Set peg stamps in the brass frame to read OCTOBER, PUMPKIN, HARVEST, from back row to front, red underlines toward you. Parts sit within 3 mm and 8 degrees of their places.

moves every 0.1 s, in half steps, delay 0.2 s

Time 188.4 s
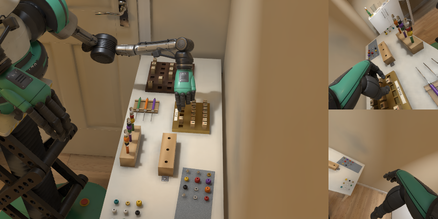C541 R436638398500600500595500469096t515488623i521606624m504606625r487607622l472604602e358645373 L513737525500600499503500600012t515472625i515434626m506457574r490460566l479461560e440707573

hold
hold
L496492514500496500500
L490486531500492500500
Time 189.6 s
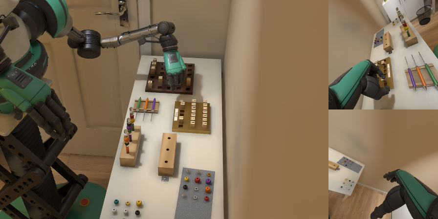C541 R436638398500600500595500469096t515488623i521606624m504606625r487607622l472604602e358645373 L505734553503600501468500595011t515472625i515434626m506457574r490460566l479461560e420710588

L482500550501464498500e454514502
L485500547501464498500e455512500
L486498545501464498500e458510499
L486498545503466499500
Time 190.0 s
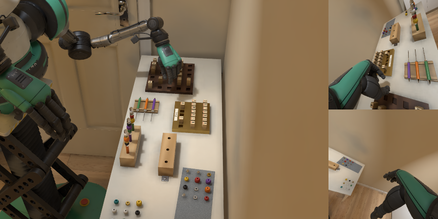C541 R436638398500600500595500469096t515488623i521606624m504606625r487607622l472604602e358645373 L501734563504600502445501583011t515472625i515434626m506457574r490460566l479461560e410713589

L486500545503466499500
L486500545504464498500
L485500547504464498500
L485500547503464499500
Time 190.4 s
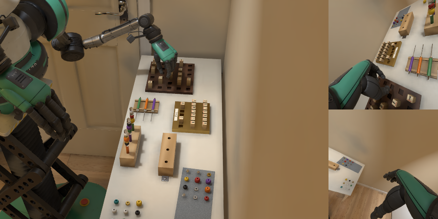C541 R436638398500600500595500469096t515488623i521606624m504606625r487607622l472604602e358645373 L498734573504600504426500567011t515472625i515434626m506457574r490460566l479461560e402714589

L483500549501464498500
L484498551501464498500
L483500558503464499500
L481502564503466499500
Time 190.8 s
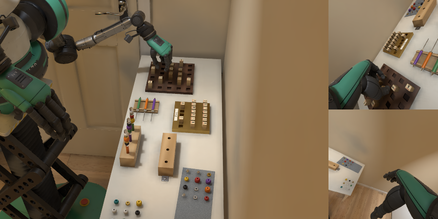C541 R436638398500600500595500469096t515488623i521606624m504606625r487607622l472604602e358645373 L495734583504600506411501545011t515472625i515434626m506457574r490460566l479461560e396716587

L476506575503466499500
L473510584503466499500
L472522586504470500500
L477530578504476500500
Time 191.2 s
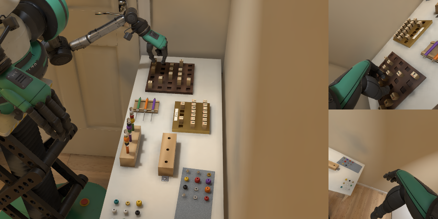C541 R436638398500600500595500469096t515488623i521606624m504606625r487607622l472604602e358645373 L491735598502600508402500522011t515472625i515434626m506457574r490460566l479461560e390716585

L484532551502484501500
L492528524500490500500
L497516508
hold
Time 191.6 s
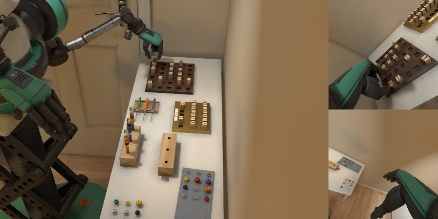C541 R436638398500600500595500469096t515488623i521606624m504606625r487607622l472604602e358645373 L487741609501600509400500509011t515472625i515434626m506457574r490460566l479461560e387716584

hold
hold
L502504494
L503508488
L502510489
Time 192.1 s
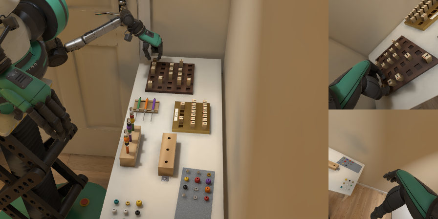C541 R436638398500600500595500469096t515488623i521606624m504606625r487607622l472604602e358645373 L487742609501600510400500509011t515472625i515434626m506457574r490460566l479461560e387717584

L500510496
L500514500
L500518500
L500518500
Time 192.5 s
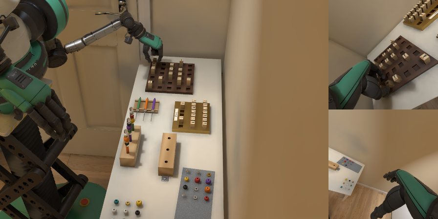C541 R436638398500600500595500469096t515488623i521606624m504606625r487607622l472604602e358645373 L487745608501600510400500509011t515472625i515434626m506457574r490460566l479461560e386717583

L500514500
L500508500
L500504500
hold
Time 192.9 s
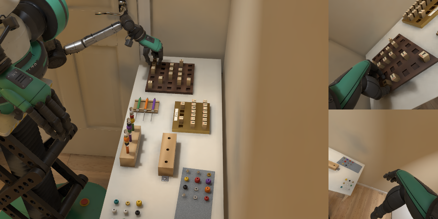C541 R436638398500600500595500469096t515488623i521606624m504606625r487607622l472604602e358645373 L487748608501600510400500509011t515472625i515434626m506457574r490460566l479461560e386717582

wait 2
Lt500494500i501508500
hold
Lt500494499i501508499
Lt500498499
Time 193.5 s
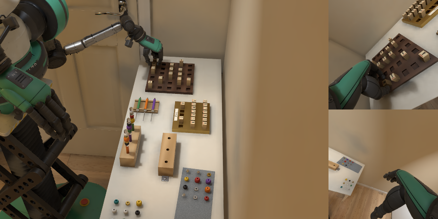C541 R436638398500600500595500469096t515488623i521606624m504606625r487607622l472604602e358645373 L487748608501600510400500509007t515469625i515437626m506457574r490460566l479461560e386717582

Lt500493498i501509497m500500499r500500499l500500499
Lt501487496i502513496m500500497r500500497l501500497
Lt501484495i502516495
Lm500500497r500500497
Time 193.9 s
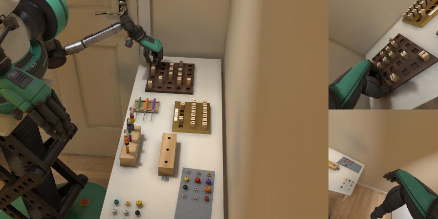C541 R436638398500600500595500469096t515488623i521606624m504606625r487607622l472604602e358645373 L487748608501600510400500509004t515468625i516441626m506457573r490460565l478461559e386717582

L500496500m500500497r500500497l501500497
L500488500m500500497
L500472500i503515494m500500497r500500497
L500456500m500500497r500500497l500500498e510498506
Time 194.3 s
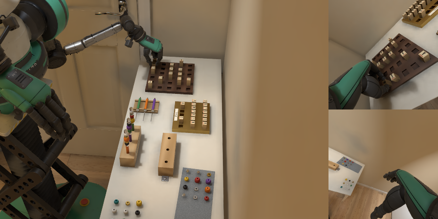C541 R436638398500600500595500469096t515488623i521606624m504606625r487607622l472604602e358645373 L487748608501600510400500509003t515467624i516442626m506456570r490460561l479461556e386717582

L500452500500496500500
L500460500500486500500m500500497r499499498l500499498
L502476501500470500500
L502490501500454500500
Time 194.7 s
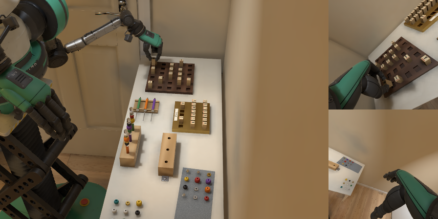C541 R436638398500600500595500469096t515488623i521606624m504606625r487607622l472604602e358645373 L487739608501600510400500507003t515467624i517442626m507456566r491460558l479461553e388717583

L502496501500444500500t502485495m500499498r500499499l500499499
L502498501500440500500
L503498499500438500500e522512473
L502500501500438500500r500499499l500499499e519506488
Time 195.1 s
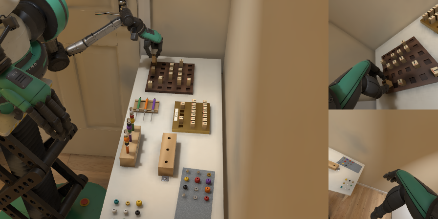C541 R436638398500600500595500469096t515488623i521606624m504606625r487607622l472604602e358645373 L488737608498600509403500474004t515467624i517442626m507456564r490459557l479459552e391720576

L500500500502438501500
L499500502502440501500
L500500500500440500500e539506480
L503502499500438500500e540500492
